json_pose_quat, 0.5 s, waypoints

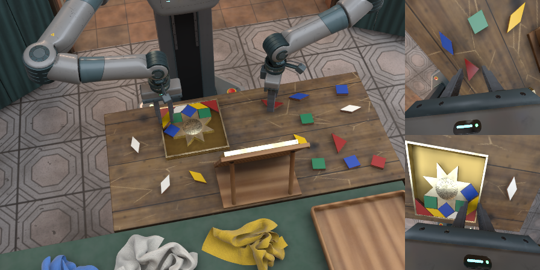R 473 -146 46, 0 0 -100, 0 -100 0, 28. L 473 229 36, 0 0 -100, 91 -41 0, 57. Base. Camera 1609 -151 1471, -59 7 -81, 18 98 -5
{"right": {"position": [0.473, -0.146, 0.046], "rotation": [0.001, 1.000, -0.002, 0.002], "gripper": 0.028}, "left": {"position": [0.473, 0.229, 0.036], "rotation": [0.001, 0.840, 0.542, 0.001], "gripper": 0.057}, "base": [0.000, 0.000, 0.000]}

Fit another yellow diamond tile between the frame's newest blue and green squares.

{"right": {"position": [0.473, -0.147, 0.034], "gripper": 0.024}, "left": {"position": [0.474, 0.228, 0.026]}}
